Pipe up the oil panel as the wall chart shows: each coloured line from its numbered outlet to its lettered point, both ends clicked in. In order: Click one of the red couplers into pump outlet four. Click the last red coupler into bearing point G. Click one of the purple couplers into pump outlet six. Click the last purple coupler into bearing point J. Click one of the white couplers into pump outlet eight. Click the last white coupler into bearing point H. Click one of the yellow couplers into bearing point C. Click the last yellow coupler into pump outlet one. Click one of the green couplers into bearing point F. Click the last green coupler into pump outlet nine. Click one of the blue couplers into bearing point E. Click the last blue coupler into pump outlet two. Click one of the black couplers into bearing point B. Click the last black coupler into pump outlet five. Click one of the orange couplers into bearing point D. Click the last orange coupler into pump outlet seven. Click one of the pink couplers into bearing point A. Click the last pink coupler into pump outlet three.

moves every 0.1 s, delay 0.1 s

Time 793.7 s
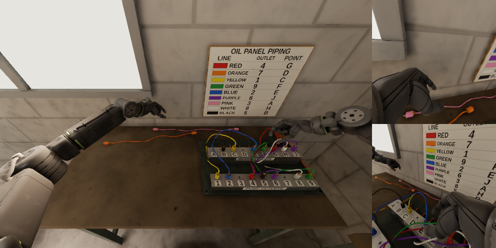C543 R587600340444581483475503597017t513518604i513560605m505537562r492534555l482533550e627557251 L472607385570571506510499400017t513481604i513440605m505464562r492466556l482467550e405580294 E500542

B499448500
B500456500
B500466500
B500477500
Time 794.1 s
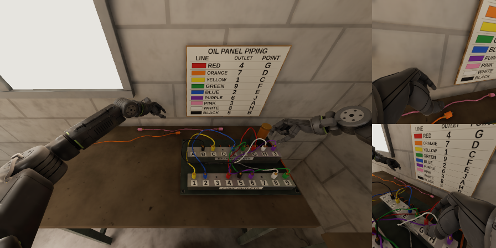C542 R586600340444581483475503597017t513518604i513560605m505537562r492534555l482533550e626557251 L471607385570571506510499400017t513481604i513440605m505464562r492466556l482467550e403580294 E500542

B500488500
hold
hold
hold
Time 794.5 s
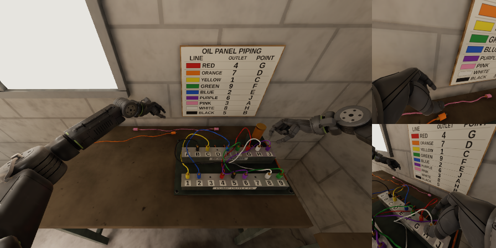C543 R587600340444581483475503597017t513518604i513560605m505537562r492534555l482533550e627557251 L472607385570571506510499400017t513481604i513440605m505464562r492466556l482467550e405580294 E500542

hold
hold
hold
hold
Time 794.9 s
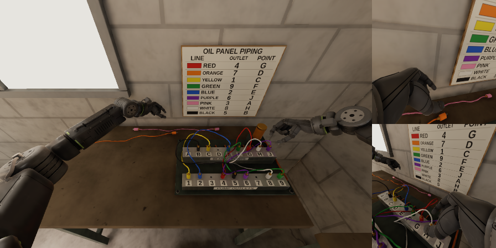C543 R587600340444581483475503597017t513518604i513560605m505537562r492534555l482533550e627557251 L472607385570571506510499400017t513481604i513440605m505464562r492466556l482467550e405580294 E500542

hold
L497512499
L495525499501499501500
L493540499501498501500
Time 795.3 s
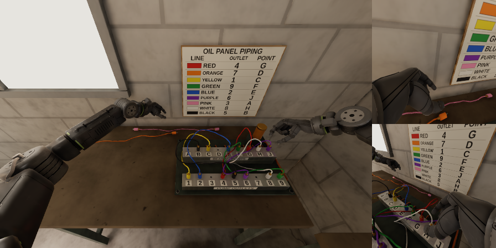C542 R587600340444581483475503597017t513518604i513560605m505537562r492534555l482533550e627557251 L472610386570571506510499400017t513481604i513440605m505464562r492466556l482467550e405582294 E500542

L491547499501497501500
L491547499500497501500
L494541498500496500500
L499531499
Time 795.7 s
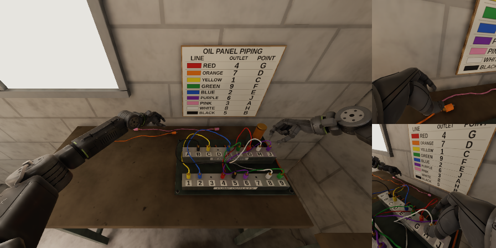C543 R587600340444581483475503597017t513518604i513560605m505537562r492534555l482533550e627557251 L469625386569572509513500401017t513481604i513440605m505464562r492466556l482467550e407588292 E500542

L503523500501497500500
L506517500
L506512500
hold
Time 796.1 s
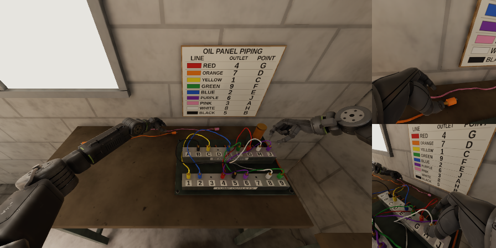C543 R587600340444581483475503597017t513518604i513560605m505537562r492534555l482533550e627557251 L471632386569572511516500401017t513481604i513440605m505464562r492466556l482467550e409592292 E500542

L502502499
hold
hold
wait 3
L507507499500501500500t500497500i500504500
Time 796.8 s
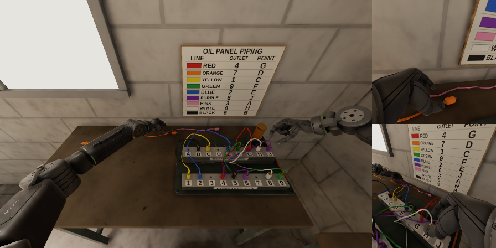C543 R587600340444581483475503597017t513518604i513560605m505537562r492534555l482533550e627557251 L471633386569572511516500401017t513481604i513440605m505464562r492466556l482467550e410592292 E500542

L515514499500502500500
L520519500t500499500i500501500
L519520500t500494499i500505499m500500499r500500499l500500499e519505507
L513518500t500499500i500501500m500499500r500499500l501500500e516504506
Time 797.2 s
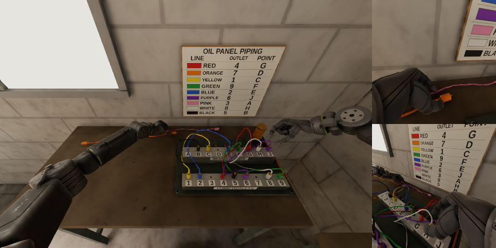C543 R587600340444581483475503597017t513518604i513560605m505537562r492534555l482533550e627557251 L477638386569572510514500401012t513478604i513443605m505464562r492467555l482467550e415594293 E500542

L508515499500500500500t500495499i500505499m500500499r500500499l500500499
L504509499t500502501i500499501m500500501r500500501l500500501
Lt500498500i500502500m500500501r500501500l500500499
Lt499503501i500497501r500500501l500500501
